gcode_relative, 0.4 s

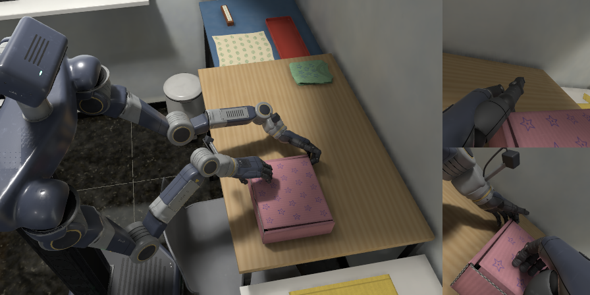R 564 85 943, 27 7 -96, 93 25 28, 51, tips 15 14 124, 21 80 126, 4 79 125, -13 81 122, -27 83 109. L 738 148 906, 11 -84 -54, -99 -11 -3, 0, tips 64 -95 80, 23 -80 105, 4 -84 111, -13 -78 106, -31 -68 91. Base. Camera 445 -641 1996, 1 63 -78, 100 -3 -1

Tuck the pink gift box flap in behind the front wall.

T1 G91 G1 X0.1 Y0.1 Z-6.0 A0.0 B0.0 C0.0 S50.6
T1 M100 (middle) 0.1 1.2 1.0
